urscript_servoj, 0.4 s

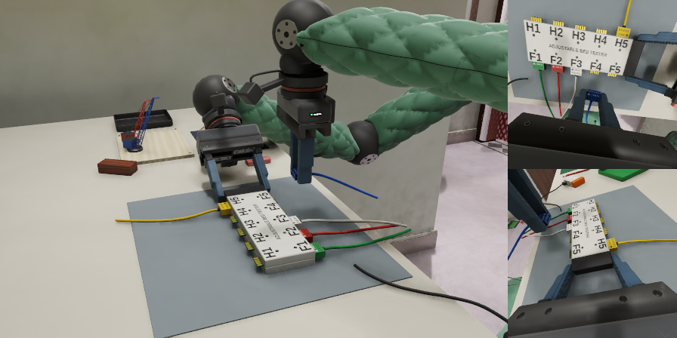R joints 41 33 -17 87 -91 87 -54, 887 -284 18, 16 80 -57, 98 -20 0, 70. L joints 88 7 -84 76 -94 95 53, 835 -188 75, 0 0 -100, -27 -96 0, 23. Torso joints 515. Camera 1218 360 362, -44 -81 -39, -87 49 -2
servoj([0.7121, 0.5823, -0.2938, 1.5124, -1.5837, 1.5270, -0.9354]) # right
rq_move(94) # right
servoj([1.5360, 0.1144, -1.4600, 1.3270, -1.6433, 1.6567, 0.9304]) # left
rq_move(201) # left
set_torso([0.515])

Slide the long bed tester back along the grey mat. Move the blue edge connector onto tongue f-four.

servoj([0.7109, 0.5821, -0.2923, 1.5129, -1.5819, 1.5262, -0.9384]) # right
rq_move(117) # right
servoj([1.4862, 0.1139, -1.4917, 1.3183, -1.6863, 1.6034, 1.0020]) # left
rq_move(254) # left
